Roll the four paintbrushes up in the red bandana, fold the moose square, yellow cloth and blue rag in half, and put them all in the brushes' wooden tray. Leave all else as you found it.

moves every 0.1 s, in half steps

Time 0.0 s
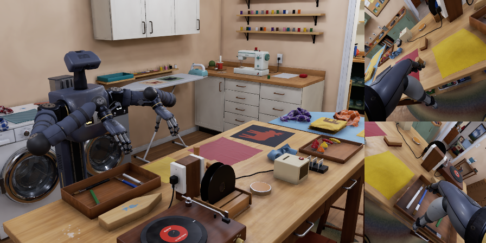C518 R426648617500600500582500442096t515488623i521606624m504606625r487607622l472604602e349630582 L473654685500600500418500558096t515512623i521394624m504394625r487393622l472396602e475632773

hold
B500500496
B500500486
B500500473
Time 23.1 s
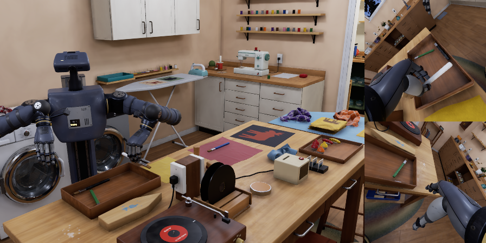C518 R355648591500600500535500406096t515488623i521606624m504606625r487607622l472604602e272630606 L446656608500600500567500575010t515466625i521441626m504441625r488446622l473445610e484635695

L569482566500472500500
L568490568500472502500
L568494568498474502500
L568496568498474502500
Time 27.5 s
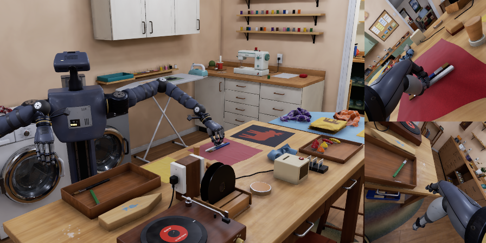C518 R355648591500600500535500406096t515488623i521606624m504606625r487607622l472604602e272630606 L543680706518597481438526574000t516457622i521447624m504445624r488448622l473445610e464610781

Lt499502502r500501500
Lt500500502i500503501m500504501
Lt500507501i500496500m500495500r500492500l500492500
Lt500517500i500492498m500490500r500487500l501488500
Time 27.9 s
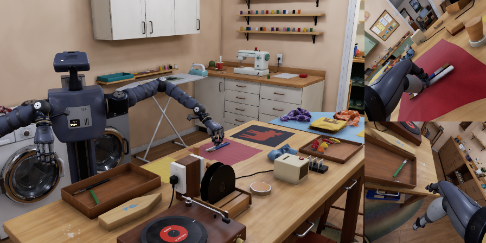C518 R355648591500600500535500406096t515488623i521606624m504606625r487607622l472604602e272630606 L543679706518597481438526574000t515459624i521447626m504446626r488447621l472445610e464609780

Lt500519499i500486499m500488499r500489500l500489500
Lm500491500r500491500l501494499
Lt500502500i500494500l500495499
Lt500497501i500499500
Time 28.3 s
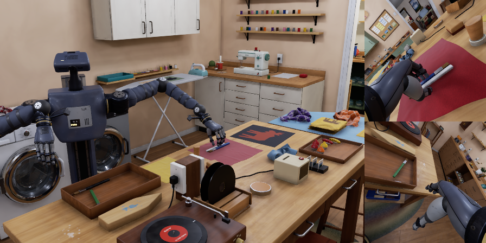C518 R355648591500600500535500406096t515488623i521606624m504606625r487607622l472604602e272630606 L544680706518597481438526574028t515476624i521433625m504434625r488434621l473434609e464609780

hold
hold
hold
L500486500
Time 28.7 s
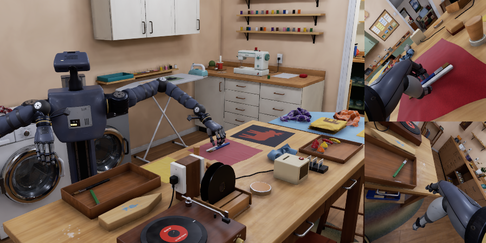C518 R355648591500600500535500406096t515488623i521606624m504606625r487607622l472604602e272630606 L544680706518597481438526574025t515473624i521433625m504433625r488433621l473432609e464609780

L498472500
L496458498502502500500
L492446494502506502500
L483434485504512506500
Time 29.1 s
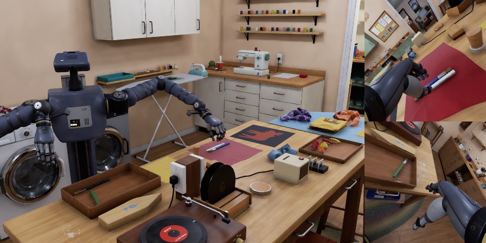C518 R355648591500600500535500406096t515488623i521606624m504606625r487607622l472604602e272630606 L543671705517597482439525575025t515473625i521433625m504433625r488433621l473432609e463606781

L471430474508518508500
L456440458512522509500e507476486
L447454443512526509500e513474479
L440468433510526509500e515482479
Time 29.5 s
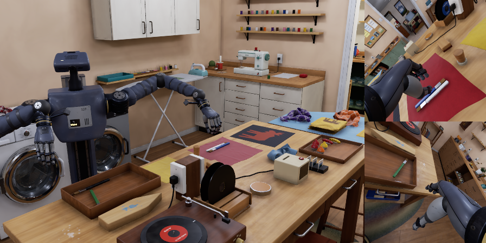C518 R355648591500600500535500406096t515488623i521606624m504606625r487607622l472604602e272630606 L534658697508599487451515586025t515473625i521433625m504433625r488433621l473432609e464601779

L436478428510524507500e517492479
L434484428508522504500
L432486428506522502500
L432490428506524502500
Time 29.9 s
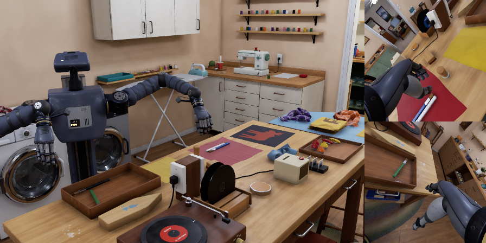C518 R355648591500600500535500406096t515488623i521606624m504606625r487607622l472604602e272630606 L519654681503600493467508594025t515473625i521433625m504433625r488433621l473432609e468600774

L432494426504524502500
L432498426504524502500
L432500428502526500500
L432502428502528500500
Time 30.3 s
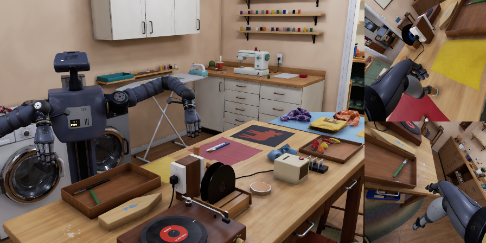C518 R355648591500600500535500406096t515488623i521606624m504606625r487607622l472604602e272630606 L504653665501600496485504599025t515473625i521433625m504433625r488433621l473432609e475604766

L430500428502528500500
L432502428502528502500
L432502428502530500500
L432504426500530500500
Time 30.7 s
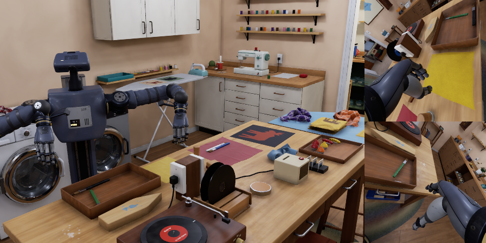C518 R355648591500600500535500406096t515488623i521606624m504606625r487607622l472604602e272630606 L488653649500600498508502600025t515473625i521433625m504433625r488433621l473432609e484616752

L432504426500530500500
L432504428502530500500
L430504428502530500500e512560398
L430504428500530500500e502548394
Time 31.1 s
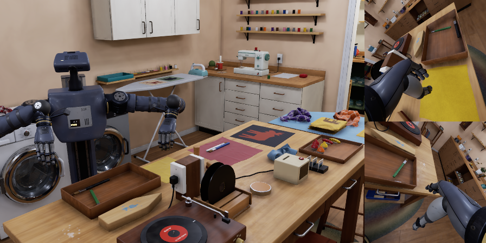C518 R356648591500600500535500406096t515488623i521606624m504606625r487607622l472604602e272630606 L473655632499600499530501595025t515473625i521433625m504433625r488433621l473432609e489632730

L432502428500530500500e494542394
L432506428500530500500
L432506428500530498500
L432506428500530498500
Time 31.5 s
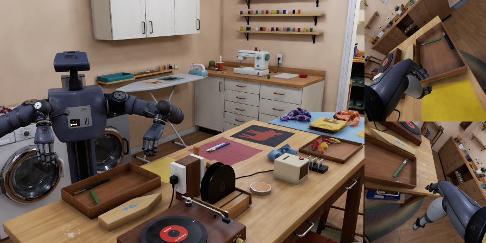C518 R355648591500600500535500406096t515488623i521606624m504606625r487607622l472604602e272630606 L458656616500600500552500586025t515473625i521433625m504433625r488433621l473432609e486640706

L430506428500528500500
L430506428500528500500
L432508428500528500500
L432508428498526500500
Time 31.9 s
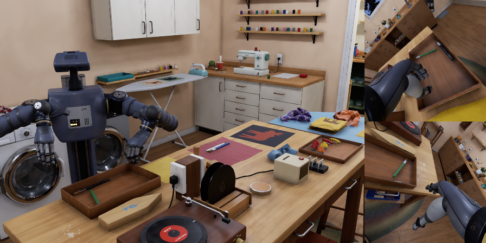C518 R355648591500600500535500406096t515488623i521606624m504606625r487607622l472604602e272630606 L443657600500600501569500572025t515473625i521433625m504433625r488433621l473432609e478642684

L432508428498526500500
L434510428500524500500
L434510428500522500500
L434514430498522500500
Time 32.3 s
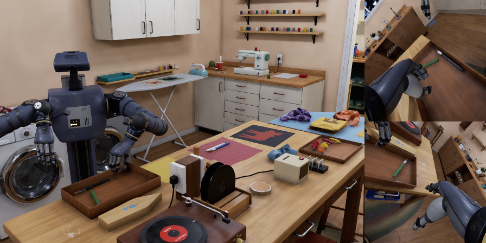C518 R355648591500600500535500406096t515488623i521606624m504606625r487607622l472604602e272630606 L430659585500600501581500559025t515473625i521433625m504433625r488433621l473432609e465640665

L434516430498522500500
L437518434498522500500
L445520441498520500500
L455526449498516500500
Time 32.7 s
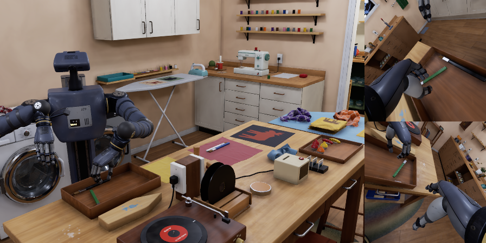C518 R355648591500600500535500406096t515488623i521606624m504606625r487607622l472604602e272630606 L414664569500600500590500543025t515473625i521433625m504433625r488433621l473432609e447636651

L464532460498512500500
L477536473500508500500
L489536483500506500500
L494532492
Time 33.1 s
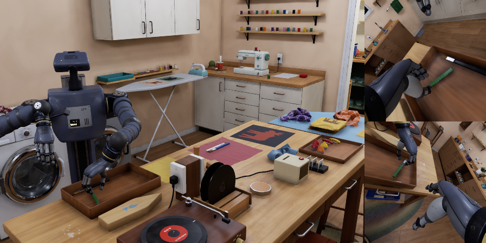C518 R355648591500600500535500406096t515488623i521606624m504606625r487607622l472604602e272630606 L408671562500600501593500536025t515473625i521433625m504433625r488433621l473432609e435633645

L496524496
L500512498
L500504500
hold
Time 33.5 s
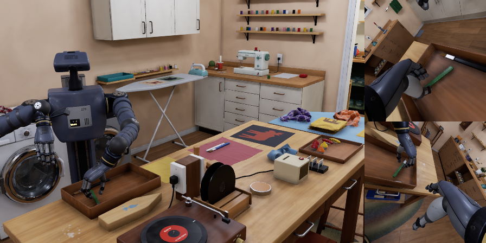C518 R355648591500600500535500406096t515488623i521606624m504606625r487607622l472604602e272630606 L408675561500600500593500536025t515473625i521433625m504433625r488433621l473432609e433634644

hold
L500504500
L500510500
L500516500
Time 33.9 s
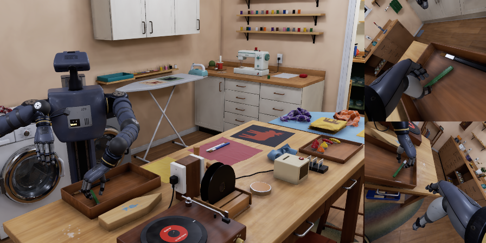C518 R355648591500600500535500406096t515488623i521606624m504606625r487607622l472604602e272630606 L408676561500600500593500536025t515473625i521433625m504433625r488433621l473432609e433634644

L500518500
L500518500
L500516500
L500514500
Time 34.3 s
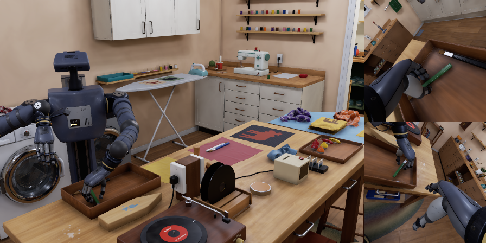C518 R355648591500600500535500406096t515488623i521606624m504606625r487607622l472604602e272630606 L408680561500600500593500536025t515473625i521433625m504433625r488433621l473432609e433636644

L500510500
hold
L500502500
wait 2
Lt500494500i500504500m500505500r500504500l500504500
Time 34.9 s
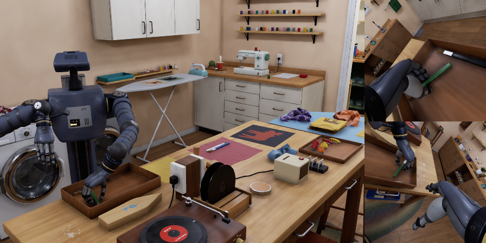C518 R355648591500600500535500406096t515488623i521606624m504606625r487607622l472604602e272630606 L408681561500600500593500536024t515473625i521434625m504433625r488433621l473432609e432636644

hold
Lt500494500i500504500m500505500r500504500l500504500
Lt500494500i500504500m500505500r500504500l500504500
Lt500494500i500504500m500505500r500504500l500504500
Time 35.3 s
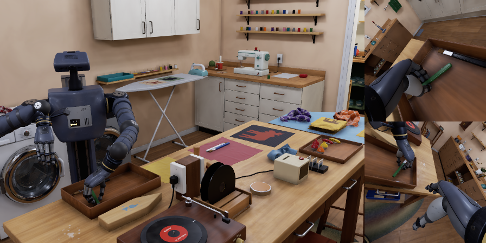C518 R355648592500600500535500406096t515488623i521606624m504606625r487607622l472604602e272630606 L408681561500600500593500536013t515468625i521439625m504440626r488439621l473437609e432636644

Lt500493499i500505500m500505500r500505500l500504500
Lt500496499i500501500m500501500r500506500l500505500
Lt500492497i500502499m500501499r500505500l500505500
Lt501488496i500504498m500502498
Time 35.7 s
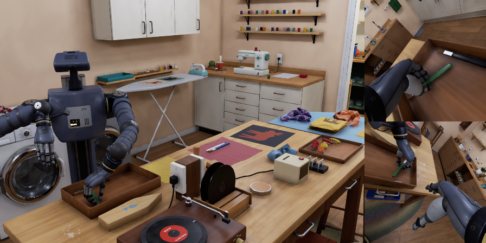C518 R355648591500600500535500406096t515488623i521606624m504606625r487607622l472604602e272630606 L408681561500600500593500536011t515467625i521440625m504441626r488444622l472443609e432636644

Lr500501500
Lm500503499r500502499
Lt500490497
hold
hold
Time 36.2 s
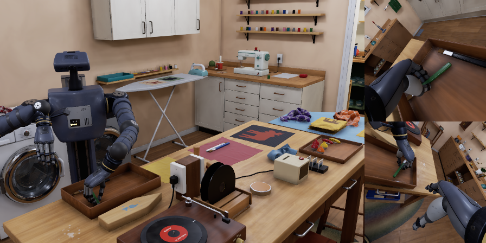C518 R355648591500600500535500406096t515488623i521606624m504606625r487607622l472604602e272630606 L408681561500600500593500536010t515466625i521440625m504442626r487444622l473444609e432636644

L500490502
L500474504
L500456506
L503442510e526480507
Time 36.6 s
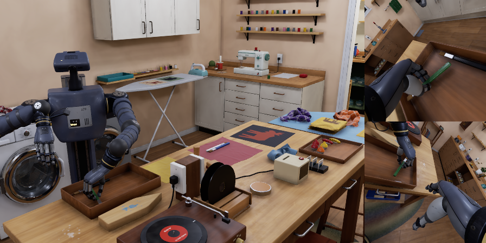C518 R355648591500600500535500406096t515488623i521606624m504606625r487607622l472604602e272630606 L408676562500600500593500536010t515466625i521440625m504442626r487444622l473444609e434635645

L519436525500496500500e553488519
L534434540500488500500
L549442555500482500500
L559452565500478500500
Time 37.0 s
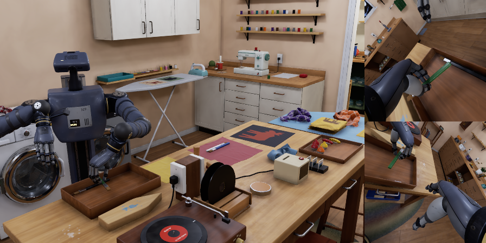C518 R355648591500600500535500406096t515488623i521606624m504606625r487607622l472604602e272630606 L415662570500600500590500543010t515466625i521440625m504442626r487444622l473444609e450635652

L564468570500476502500
L566482572502476502500
L568488572502474500500
L568490572500474500500e570510582
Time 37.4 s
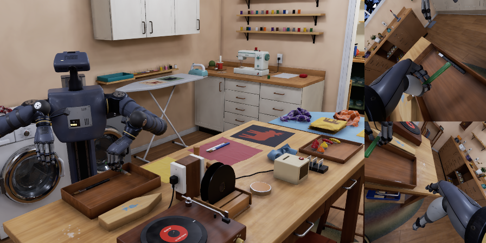C518 R355648591500600500535500406096t515488623i521606624m504606625r487607622l472604602e272630606 L429657586500600500580500560010t515466625i521440625m504442626r487444622l473444609e467640668

L570492572500474500500
L570494572502474500500
L570494572502474500500
L570494572502474500500
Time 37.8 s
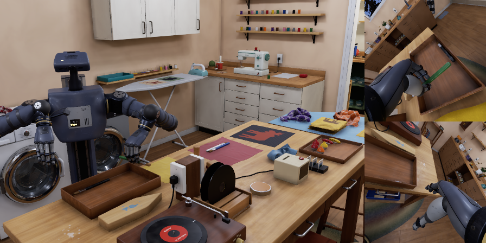C518 R355648591500600500535500406096t515488623i521606624m504606625r487607622l472604602e272630606 L445655602500600499566500575010t515466625i521440625m504442626r487444622l473444609e480641687

L568496572502474502500
L568496572500474502500
L570496572500474500500
L570496572502474500500
